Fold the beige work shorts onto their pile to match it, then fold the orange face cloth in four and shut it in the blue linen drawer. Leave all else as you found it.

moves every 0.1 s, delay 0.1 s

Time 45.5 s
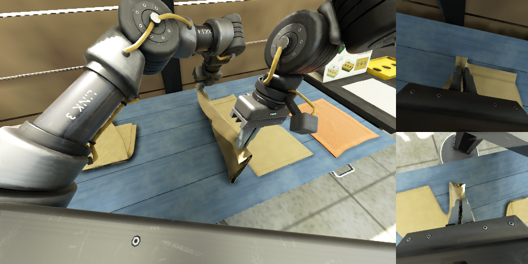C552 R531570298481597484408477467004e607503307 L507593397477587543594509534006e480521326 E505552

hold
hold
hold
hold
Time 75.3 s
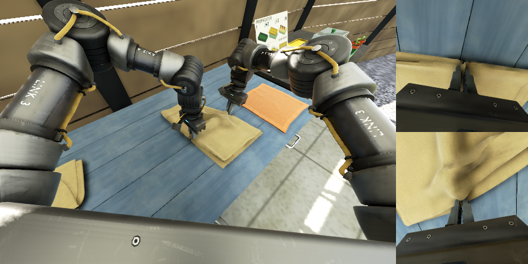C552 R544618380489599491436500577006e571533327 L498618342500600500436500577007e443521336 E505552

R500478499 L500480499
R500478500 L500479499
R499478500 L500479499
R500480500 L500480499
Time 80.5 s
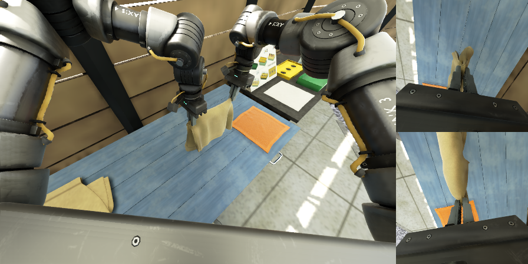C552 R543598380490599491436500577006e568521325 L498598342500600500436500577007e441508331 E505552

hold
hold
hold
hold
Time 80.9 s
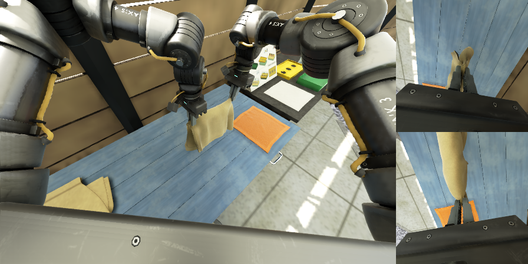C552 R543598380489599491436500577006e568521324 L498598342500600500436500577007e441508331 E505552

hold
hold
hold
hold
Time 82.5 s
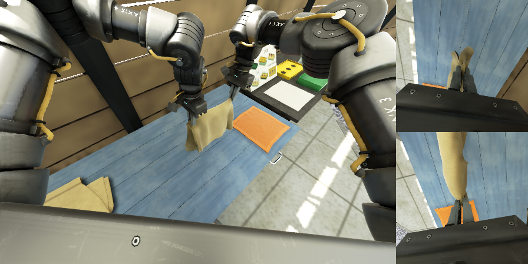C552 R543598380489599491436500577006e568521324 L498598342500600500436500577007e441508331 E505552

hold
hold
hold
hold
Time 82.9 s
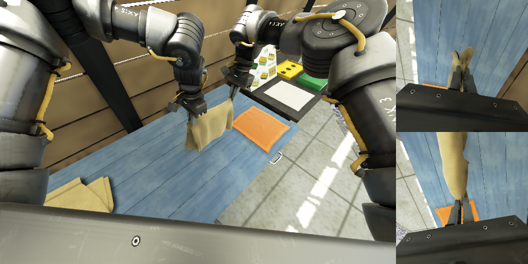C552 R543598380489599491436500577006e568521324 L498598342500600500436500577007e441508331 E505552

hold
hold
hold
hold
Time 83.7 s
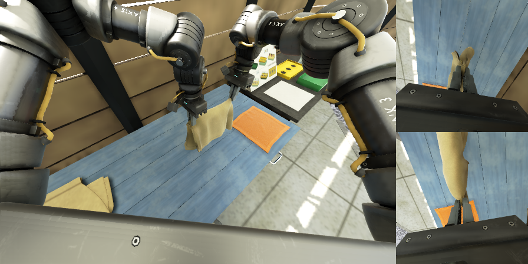C552 R543598380489599491436500577006e568521324 L498598342500600500436500577007e441508331 E505552

B500500504
B500500512
B500500522
B500500530
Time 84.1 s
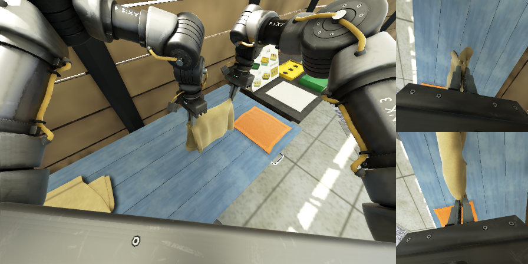C552 R543598380489599491436500577006e567521324 L498598342500600500436500577007e440508331 E505552

B500500538
R498499500 L498499499 B500500546
L498499499500499500500 B500500553
R499499500 B500500560
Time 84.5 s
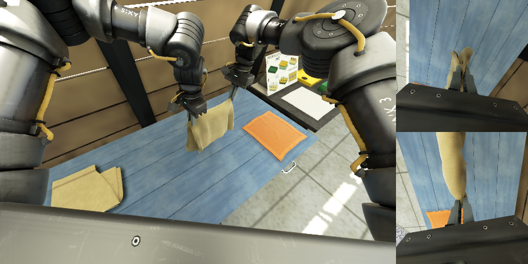C552 R543598380489599491436500577006e567521324 L498598342500600500436500577007e440508330 E505552

B500500565
B500500571
R498499499 B500500575
R499499499 B500500580
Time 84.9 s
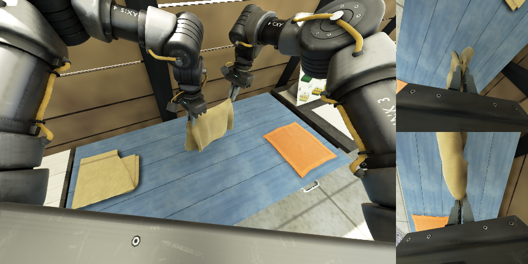C552 R543598380489599491436500577006e567521324 L498598342500600500436500577007e440508330 E505552

R499499499500499500500 L499499499 B500500583
B500500585
B500500587
B500500588
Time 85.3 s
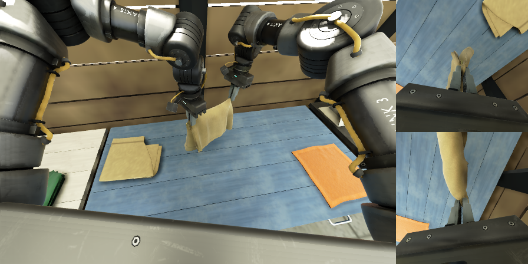C552 R543598380489599491435500576006e567521324 L498598342500600500436500577007e440508330 E505552

B500500588
B500500586
B500500585
B500500581
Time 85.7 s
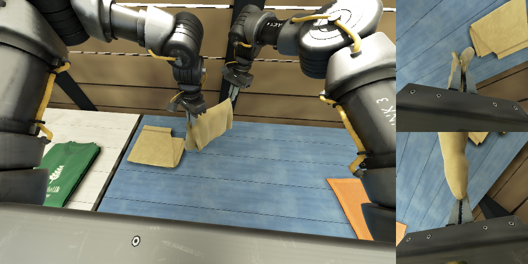C552 R543598380490599491435500576004e567521324 L498598342500600500436500577007e440508330 E505552

B500500578
R501499499500500500490 B500500574
B500500568
B500500562
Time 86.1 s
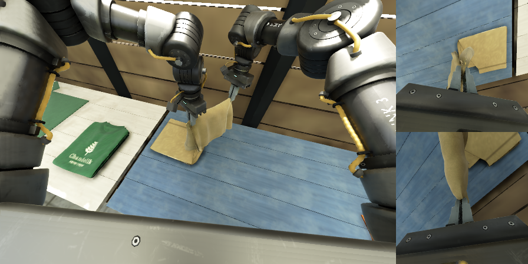C552 R543598380490599490435501576004e567521324 L498598342500600500436500577007e440508330 E505552

B500500555
R502499500 B500500549
L502499499 B500500541
R502499499 B500500533
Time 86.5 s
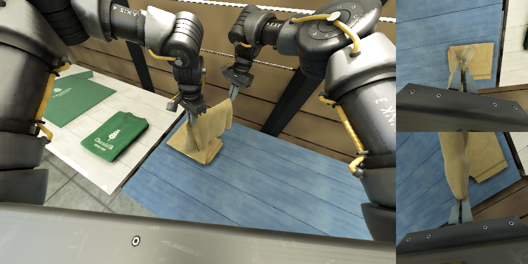C552 R543598380490599490435501576004e567521324 L498598342500600500436500577007e441508331 E505552

B500500525
B500500518
R502499499500501500500 L502500499 B500500508
hold
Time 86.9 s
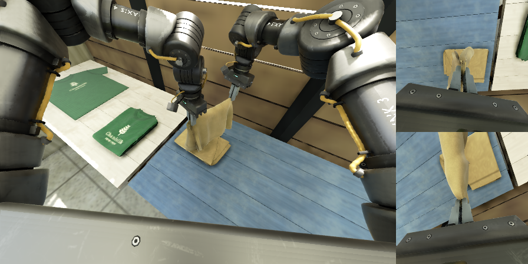C552 R543598380490599490436501577004e567521324 L498598342500600500436500577007e441508331 E505552

R502500500
R501500500 L500499500
hold
hold
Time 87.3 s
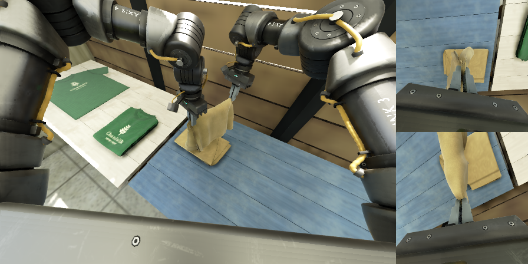C552 R543598380489599490436501577004e567521324 L498598342500600500436500577007e441508331 E505552

hold
hold
hold
hold
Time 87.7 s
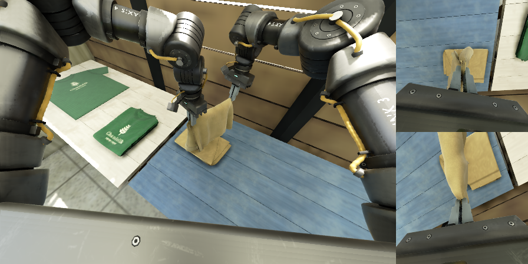C552 R543598380490599491436501577004e567521324 L498598342500600500436500577007e441508331 E505552

hold
hold
hold
hold
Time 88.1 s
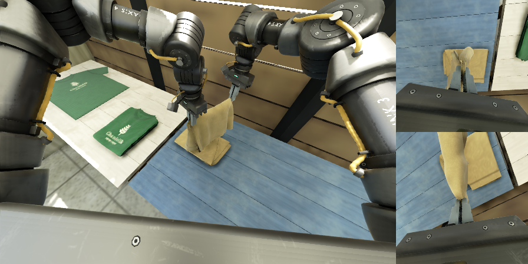C552 R543598380490599491436501577004e567521324 L498598342500600500436500577007e441508331 E505552

hold
R501500500500501500500 L500500502500501500500
R501500500501502500500 L500499504500503500500
R502499500501503500500 L500499506500504500500
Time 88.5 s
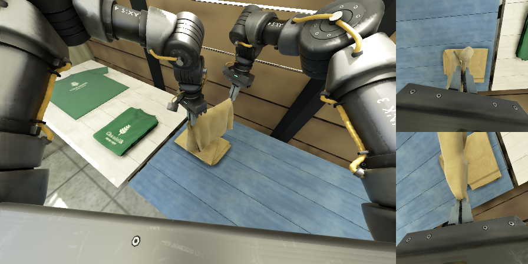C552 R544598380489599491437500578004e568521324 L498598343500600500437500578007e441508331 E505552

R504499501501504501500 L500499507500504500500
R505499501500505501500 L499500508501504501500
R505500501500505501500 L499500509501505501500
R505499502501505500500e509495498 L499499511501505501500
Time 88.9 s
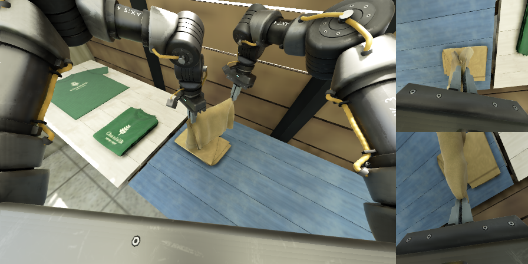C552 R545598380488599492443499582004e571521324 L498598347499600501443499582007e442508331 E505552

R506499502501506500500 L499499513501506500500
R507499501501507501500 L498499514501507500500
R507500501501508501500 L499499515502508501500
R507500502502508501500 L499499517502508501500
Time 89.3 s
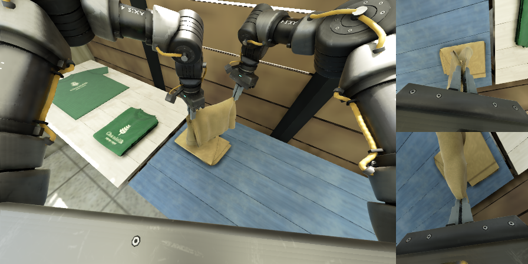C552 R548598381487599495451498587004e576520324 L497598352499600502451498587007e443508331 E505552

R508500502502509501500 L500499518502508501500
R508499502502510501500 L499500519503509501500
R508499502502510501500 L500500520504510502500
R508499502503510501500 L500499521504511502500
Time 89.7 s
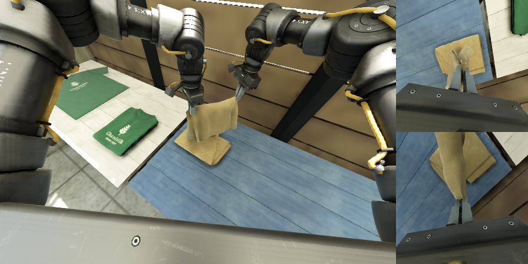C552 R551598382485599500463495593004e583521323 L497598360498600506463494593007e446508330 E505552

R508499502503510501500 L500499522504511501500
R508499502504511501500 L501500523504511501500e508498498
R507500502504512501500 L501500524504511501500
R507500501504512501500 L502499525505512501500
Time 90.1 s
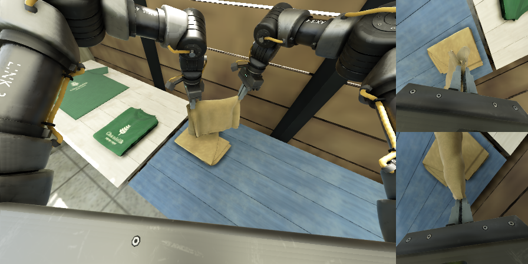C552 R554598383484599507478490597004e591522322 L498598370497599511478489597007e450508330 E505552

R507500501504512501500 L502499525506512501500
R506500502504512501500 L503500525506512501500
R505500502505512501500 L503500526506512501500
R505500502505512500500 L504500526506512500500
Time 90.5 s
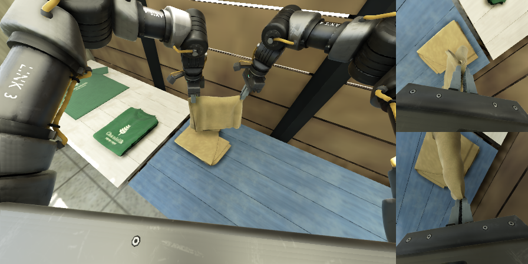C552 R557598384485598515495484598004e598523320 L499598381499598519495481598007e453510330 E505552

R505500501505512500500 L505500526506512500500
R504500501505512500500 L505501526506512500500
R504500501505512500500 L505501525507512499500e500510504
R503501501505512499500 L506501525507512499500e499512505
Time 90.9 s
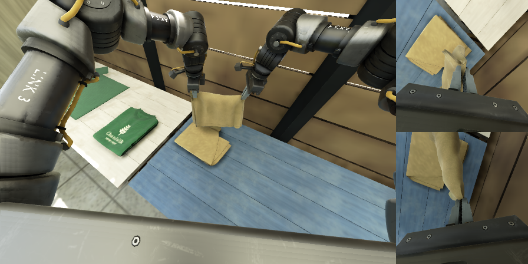C552 R559599385488596525511477597004e603524319 L501599391503596527511473596007e455513331 E505552

R502501501505512499500 L505501525507512499500e498512505
R501501502505511499500 L506500524506512499500e499513505
R502501502505511499500 L507501522506511498500
R501502501505511498500 L507501522506510498500
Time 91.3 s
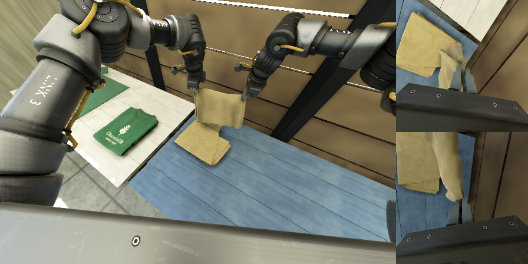C552 R559599385494595532525471592004e604525318 L503599400509594533525466591007e455517333 E505552

R500502501505510498500 L507501522506510498500
R500501501505510498500 L507501520506510498500
R500501502504509498500 L507501519506510498500e497514504
R500501502504509498500 L506501517506509498500
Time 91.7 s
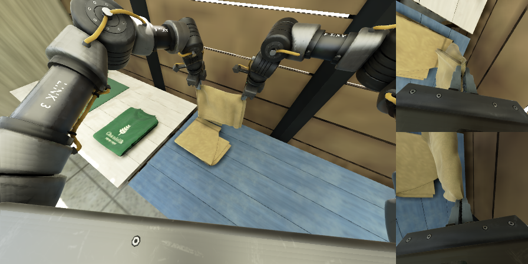C552 R560600386502592539538463585004e602526319 L507600410517590539537457582007e456523335 E505552

R499501502504508498500 L506501516505508497500
R499501501504508498500 L506501515505507497500
R499501501504507498500e491496502 L506501514504507498500
R500501501503506498500 L505501512504507498500
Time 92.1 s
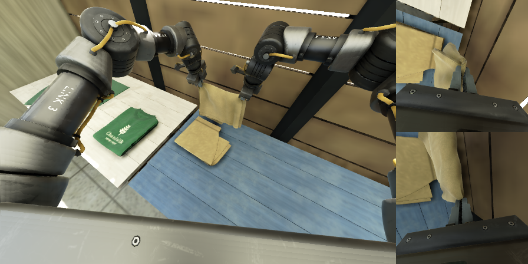C552 R559601387509590543546458578004e599526320 L509601416525587542544451575007e456528336 E505552

R499500501503505498500e491494501 L505500511504506498500
R499501501502505499500 L504500509503505498500
R499500500502505499500e491494501 L504500508502504499500
R500500500502504499500 L503500506502503499500
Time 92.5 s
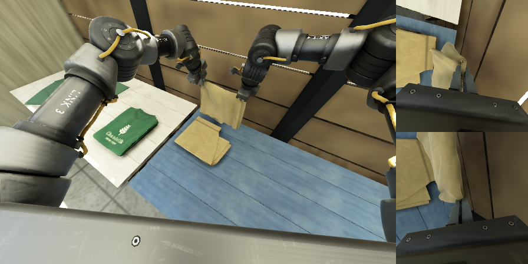C552 R559602388514588545550454573004e595524321 L511602420530585543548447570007e458531336 E505552

R500500500 L503500505502502499500
hold
R500499500500501500500 L500499501501501500500
L500499500
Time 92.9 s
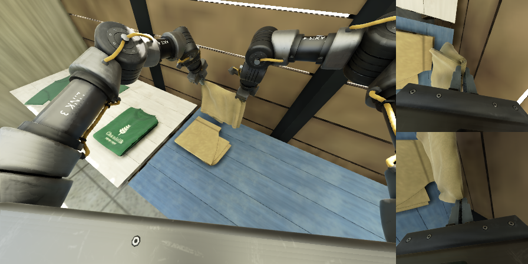C552 R559602388516587546551453572004e594523321 L512602422531584544549446568007e458532337 E505552

hold
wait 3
R499499499 L499499499
hold
hold
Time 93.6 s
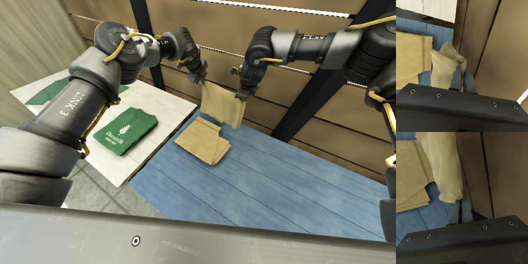C552 R559602388516588546552453572004e594523321 L512602422531584544549446568007e457532337 E505552

R500499499
hold
hold
hold
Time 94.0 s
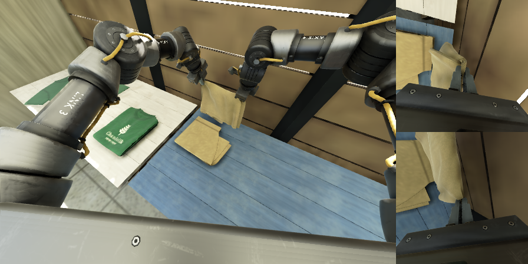C552 R559602388516588546552453572004e594523321 L512602422531584544549446568007e458532337 E505552

hold
hold
hold
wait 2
R500504498 L499503499
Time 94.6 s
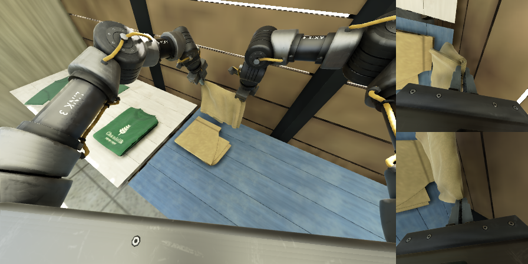C552 R559602388516588546552453572004e594523321 L512602422531584544549446568007e458532337 E505552

R499508497 L498508497
R498512496 L498512496501500499500
R497512496 L498512497
R497514495501500500500 L497513496
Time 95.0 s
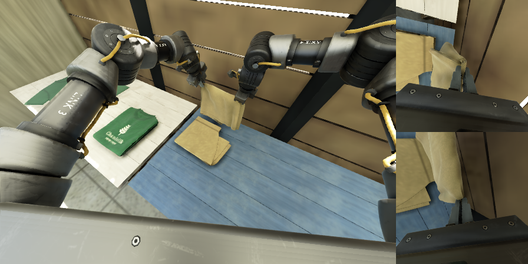C552 R558606387516588546552453572004e594526322 L511606421532584545548445568007e455534337 E505552

R497514495 L496514495
R497515494 L496515494
R496516493 L496516493501501500500
R494517491 L494517492
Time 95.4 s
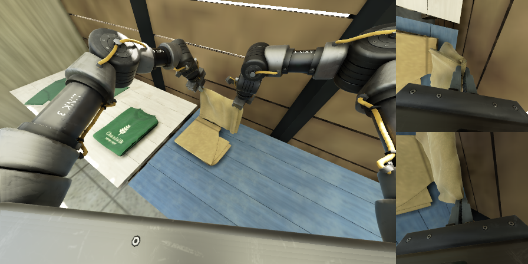C552 R557612385516587546552453571004e594530323 L509612419532583545549445568007e451536338 E505552

R493517490501500500500e497506502 L492517490501500499500
R492516488 L491516488501500499500e479508503
R491514486 L491514487
R489512484 L489512485501500500500
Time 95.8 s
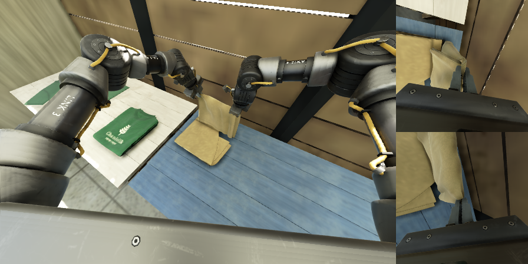C552 R554620380515587547552452571004e592533324 L506620414533583546548444567007e444539339 E505552

R489510483501499500500 L489509483501500499500
R488508482 L487508481
R487508481 L486507481501500500500
R486508481e489499502 L486508482501500500500
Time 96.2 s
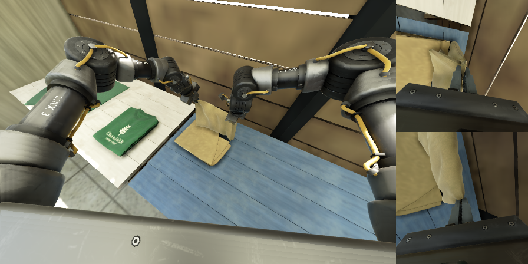C552 R548624373515586548551452571004e590536325 L501624407534582547548443567007e434539339 E505552

R487509482500500501500e485494502 L488509483
R488510483e486496502 L488511483501500499500
R489511484 L489511484
R490513485 L489513485
